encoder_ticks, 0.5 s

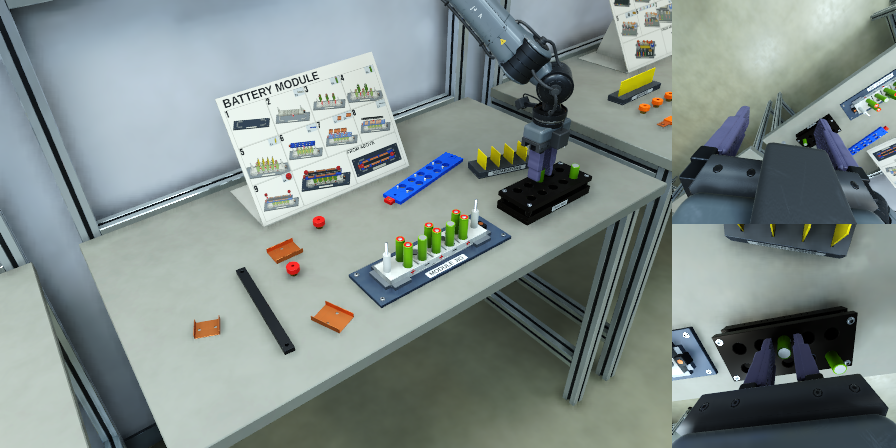R joints -1 63 -82 115 -9 -52 42, 68 -267 68, 0 0 -100, -78 62 0, 28. L joints 115 -8 -125 114 -46 9 -152, 319 -39 348, 0 0 -100, 0 -100 0, 94. Torso joints 710. Base. Camera 1215 -317 747, -75 -30 -59, -31 95 -8
2032,2763,1112,3360,1949,1455,2525,28,3355,1955,622,3345,1530,2145,315,94,710,0,0,2048

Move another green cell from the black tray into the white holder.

2031,2762,1111,3358,1950,1457,2523,0,3355,1955,622,3345,1530,2145,315,94,710,0,0,2048
